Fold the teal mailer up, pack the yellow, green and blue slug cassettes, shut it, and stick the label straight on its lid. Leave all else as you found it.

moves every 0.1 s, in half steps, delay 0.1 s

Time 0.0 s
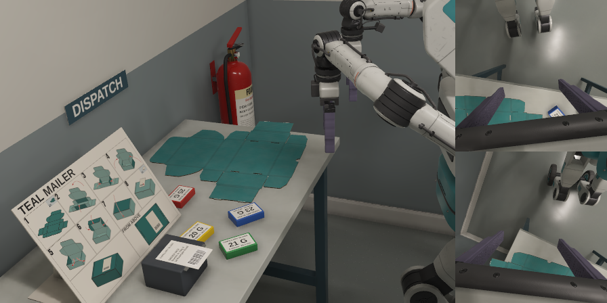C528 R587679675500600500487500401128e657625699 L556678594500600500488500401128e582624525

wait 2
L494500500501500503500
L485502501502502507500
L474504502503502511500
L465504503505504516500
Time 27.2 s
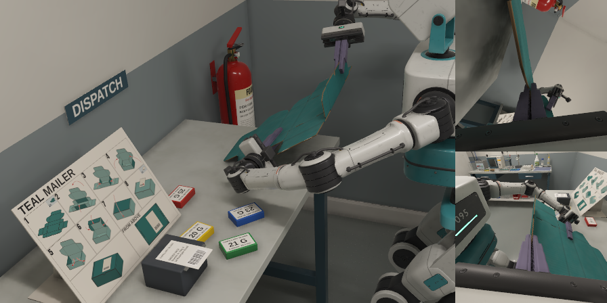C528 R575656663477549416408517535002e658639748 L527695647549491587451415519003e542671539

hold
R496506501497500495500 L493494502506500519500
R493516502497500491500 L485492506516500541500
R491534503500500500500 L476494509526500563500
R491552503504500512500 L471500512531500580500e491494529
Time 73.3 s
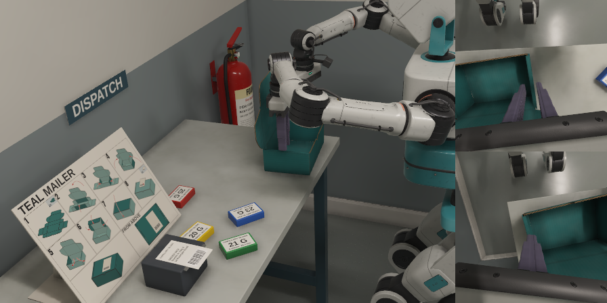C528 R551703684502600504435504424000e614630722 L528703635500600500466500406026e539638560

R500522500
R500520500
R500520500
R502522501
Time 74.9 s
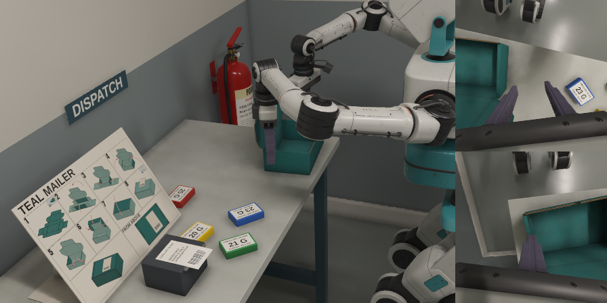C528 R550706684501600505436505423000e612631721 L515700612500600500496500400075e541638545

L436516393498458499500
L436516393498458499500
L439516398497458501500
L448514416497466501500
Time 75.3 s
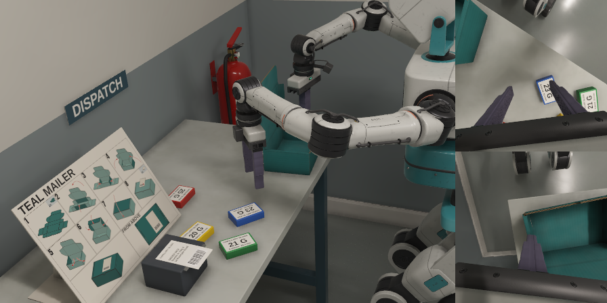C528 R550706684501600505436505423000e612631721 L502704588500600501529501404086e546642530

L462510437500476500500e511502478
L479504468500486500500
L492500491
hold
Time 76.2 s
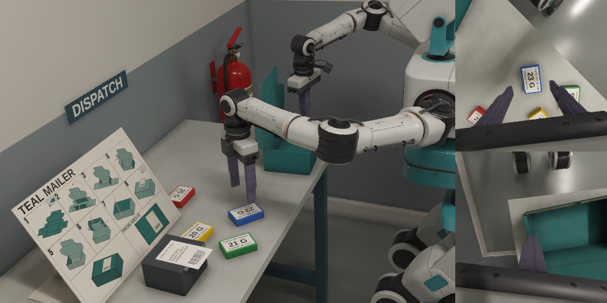C528 R550706684501600505436505423000e612631721 L495705577500600500544500410086e548644524

hold
hold
R503488503 L497514501
R511456506496506499500 L498524499
R537438521487530502500 L499530497
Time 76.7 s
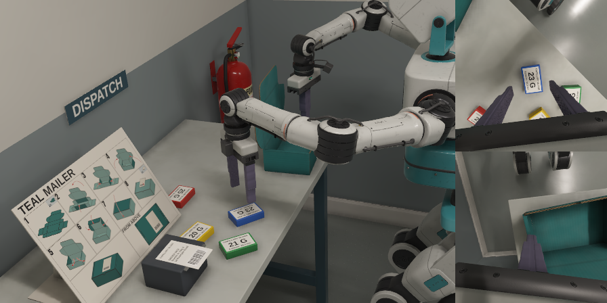C528 R551705684502600506436505423000e612630721 L495706578500600500543500410086e548644525

R570444538477554505500 L499532496
R589458550471568505500e625494587 L501534498
R595466552469574505500e642504580 L500534500
R595468552469576505500 L499532497
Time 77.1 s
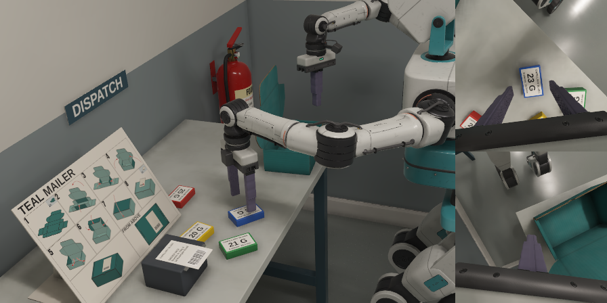C528 R564693692498600491414493450000e631627735 L494713577500600500543500410086e548647524

R594468554469576505500 L499532497
R593466556467574504500 L500532500
R591468555470572503500 L500530500
R575474548474562502500 L500524500
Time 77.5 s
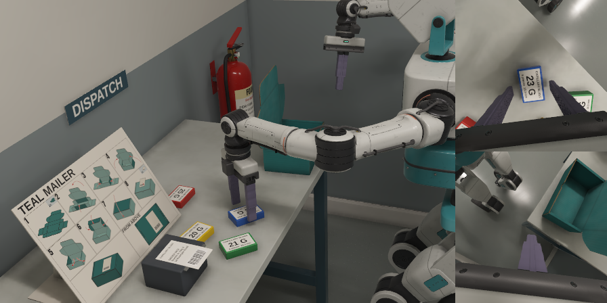C528 R584686704482595473402484507000e666635747 L494720577500600500543500410086e548649524

R556480535480546502500 L500516500500500500466
R529490520490524499500 L500510500
R508498507496508499500
R500500500
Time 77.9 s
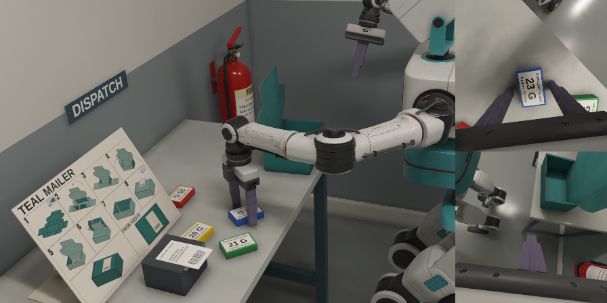C528 R596682712470590467411486543000e686646747 L494724577500600500543500410086e548650524

hold
hold
hold
hold
hold
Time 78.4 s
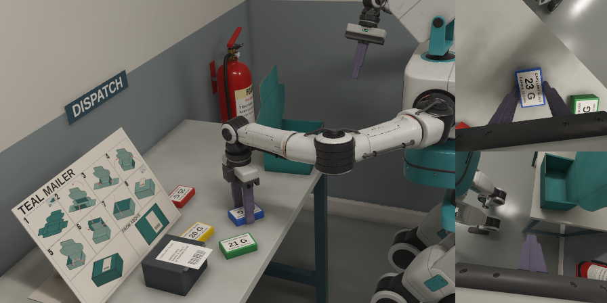C528 R596682712470590467411486543000e686646747 L494724577500600500543500410056e548650524

hold
L501498498
hold
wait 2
L502464501
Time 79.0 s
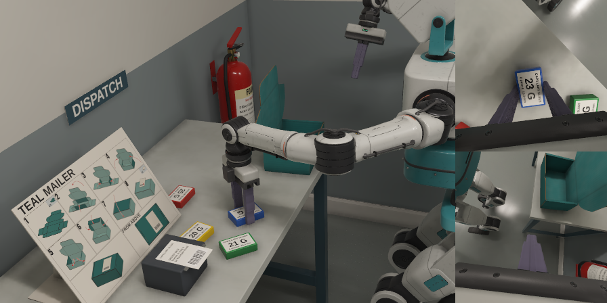C528 R596682712470590467411486543000e686646747 L494724576500600500543500410056e548650524

L506432502500502500500
L524412510499512502500
L548408520500522500500e512468489
L572410532500532500500e511468491
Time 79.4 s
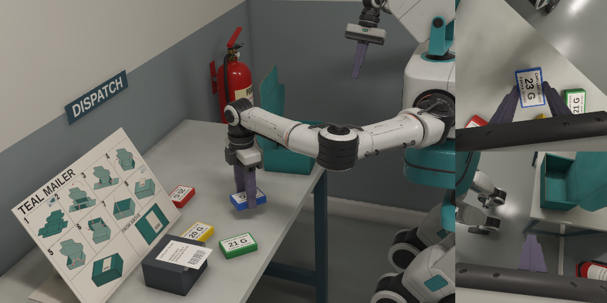C528 R596682712470590467411486543000e686646747 L498710578499600500538501407056e549647523

L588420539498540499500e511472493
L589436550499540497500
L576454565501536498500
L558478586501532498500
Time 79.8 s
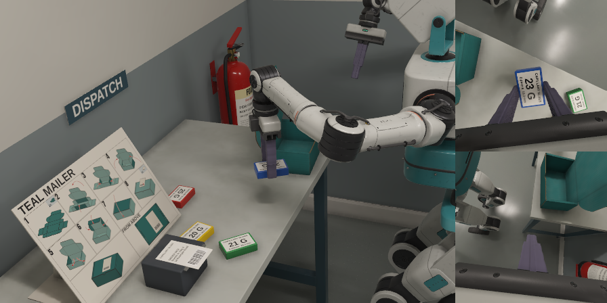C528 R597682711470590467411486543000e686646747 L516694588499600500511500401056e551641522

L544496605501528498500
L533510618501524498500e464478589
L528516621501522498500e468480599
L525516622500520500500e473488603
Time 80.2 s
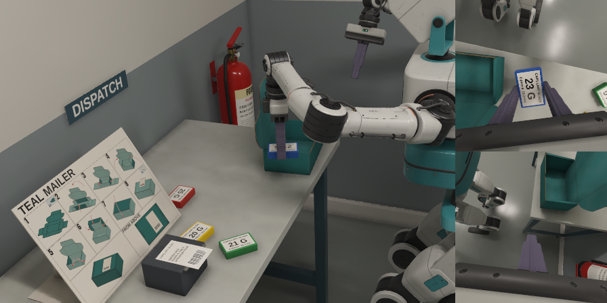C528 R596682712470590467411486543000e686646747 L525694611500600499490499401056e544636536

L525518622502520501500e480492607
L525518622502522501500
L524516619502522501500
L520514599502518501500
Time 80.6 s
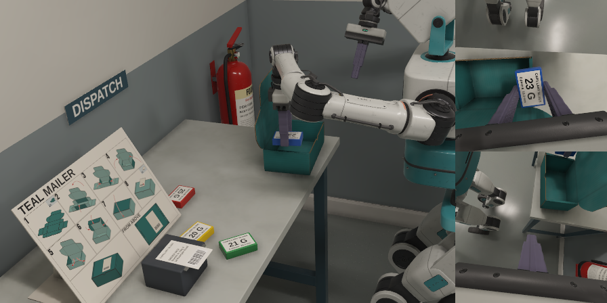C528 R596682712470590467411486543000e686646747 L531697638500600499474499404056e540634560

L516510575502512501500
L508504540
L502500513502502501500
hold
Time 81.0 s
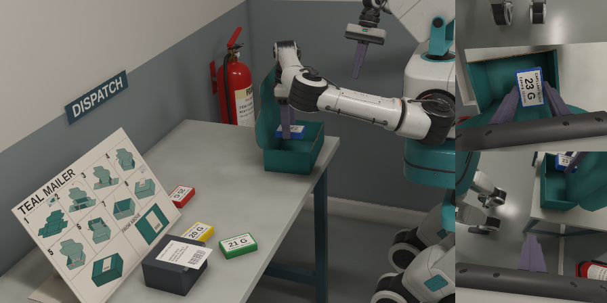C528 R596682712470590467411486543000e686646747 L534700651500600500467500406056e540635576

L499498497
hold
hold
L500522500
L500550500
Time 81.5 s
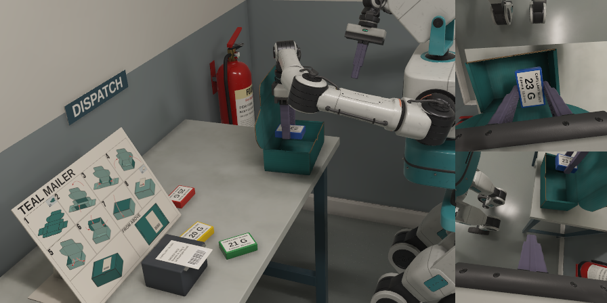C528 R596682712470590467411486543000e686646747 L533700651500600500466500406056e540635576

L498570499
L498576499
L500572500
L500558500e497520503
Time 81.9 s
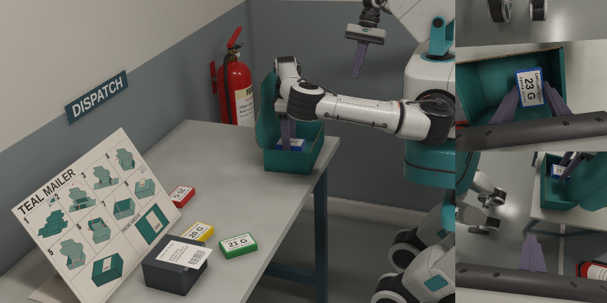C528 R596682712470590467411486543000e686646747 L533714651500600500466500406056e538642576

L500536500
L500518500
hold
L500502500500500500511
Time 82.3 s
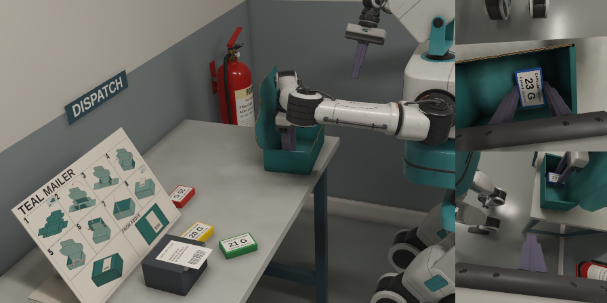C528 R596682712470590467411486543000e686646747 L533723651500600500466500406056e538646577

hold
hold
hold
hold
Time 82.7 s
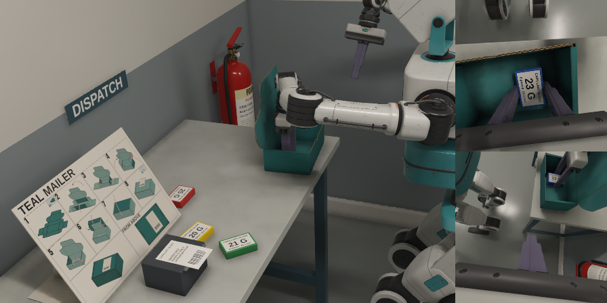C528 R596682712470590467411486543000e686646747 L533723651500600500466500406067e538646577

hold
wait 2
L502466501
L501428498
L496404492500498500500
